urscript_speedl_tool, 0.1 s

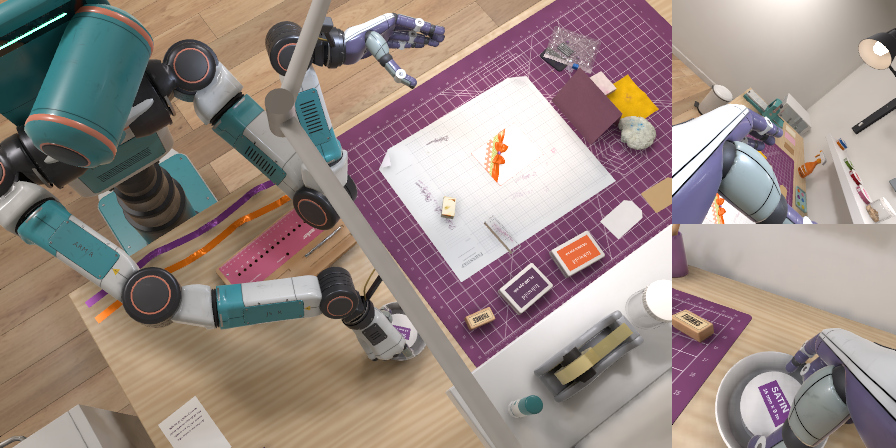R 130 1337 236, 33 92 21, 50 1 -87, 48, tips 17 -2 122, 15 88 119, 7 32 70, -8 29 64, -18 31 56. L 145 923 617, 87 12 -48, -47 -10 -88, 93, tips 15 10 122, 21 -103 119, 4 -105 123, -13 -106 119, -28 -101 98. Camera 1372, 0 94 33, 100 0 0

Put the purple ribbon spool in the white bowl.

speedl(in_tool([0.000, 0.000, 0.000, 0.00, 0.00, 0.00]), a=5) # right
rq_move(106) # right
set_thumb([0.000, 0.000, 0.000]) # right
set_index([0.000, 0.000, 0.000]) # right
set_middle([0.000, 0.006, 0.025]) # right
set_ring([-0.001, 0.005, 0.034]) # right
set_little([-0.002, 0.000, 0.013]) # right
speedl(in_tool([0.000, 0.000, 0.000, 0.00, 0.00, 0.00]), a=5) # left
rq_move(0) # left
set_thumb([0.000, 0.000, 0.000]) # left
set_index([0.000, 0.000, 0.000]) # left
set_middle([0.000, 0.000, 0.000]) # left
set_ring([0.000, 0.000, 0.000]) # left
set_little([0.000, 0.000, 0.000]) # left
